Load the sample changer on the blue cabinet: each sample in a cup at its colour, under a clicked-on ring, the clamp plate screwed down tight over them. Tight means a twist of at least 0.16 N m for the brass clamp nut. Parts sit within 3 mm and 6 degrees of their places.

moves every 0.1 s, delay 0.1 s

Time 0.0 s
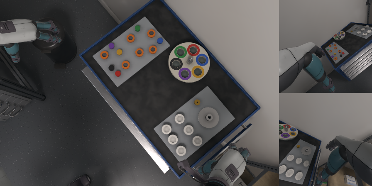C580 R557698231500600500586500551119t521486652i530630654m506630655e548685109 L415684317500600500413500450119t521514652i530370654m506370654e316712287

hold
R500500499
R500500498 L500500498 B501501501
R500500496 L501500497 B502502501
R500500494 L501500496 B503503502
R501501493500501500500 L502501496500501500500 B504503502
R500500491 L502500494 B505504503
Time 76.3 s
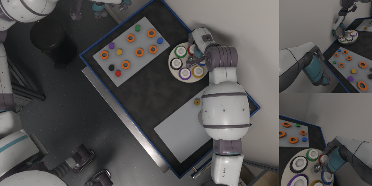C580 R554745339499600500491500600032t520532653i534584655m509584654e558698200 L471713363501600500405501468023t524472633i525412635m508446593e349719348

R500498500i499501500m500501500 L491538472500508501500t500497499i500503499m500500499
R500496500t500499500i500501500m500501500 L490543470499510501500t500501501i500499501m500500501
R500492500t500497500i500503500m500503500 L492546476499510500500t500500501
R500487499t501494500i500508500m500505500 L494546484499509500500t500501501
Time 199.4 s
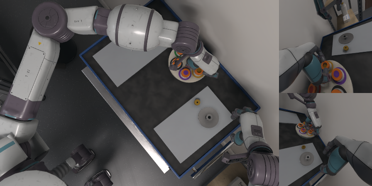C580 R583721257500600501526499596046t521525653i534592655m509591655e563692121 L558745316499600507407496538015t525467633i527418635m509445580e424694343

L501504502495500502500
L501505501494500502500
L500504501495500502500
hold
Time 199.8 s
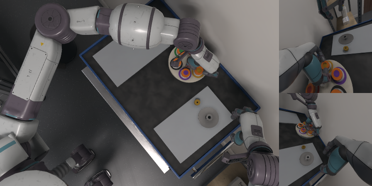C580 R583721257500600501526499596046t521525653i534592655m509591655e563692121 L558746316496600500407496538015t525467633i527418635m509445580e425697343

L500502500
hold
hold
L500506500e499499500
L500510500
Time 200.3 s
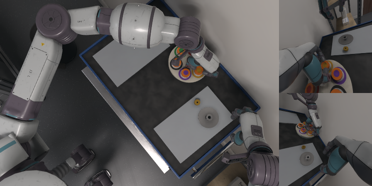C580 R583721257500600501526499596046t521525653i534592655m509591655e563692121 L558746316496600499408496538015t525467633i527418636m509445580e426698343

L500513500
L500515500
L500511500
L500506500
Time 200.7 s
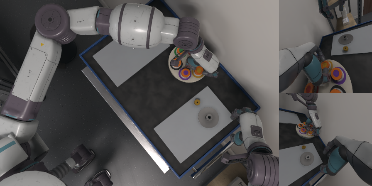C580 R583721257500600501526499596046t521525653i534592655m509591655e563692121 L558747316496600499407497538015t525467632i527418635m509445580e426698343

L500501500
L500496500
L500495500
hold
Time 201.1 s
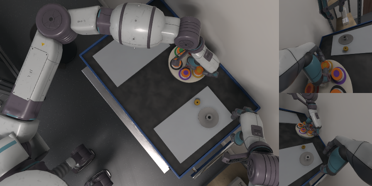C580 R583721257500600501526499596046t521525653i534592655m509591655e563692121 L558746316495600499408496538015t525467633i527418635m509445580e426697343

L500498500
hold
hold
hold
R496504503t500500501i500498500m500499500 L500503500t501491497i501511496
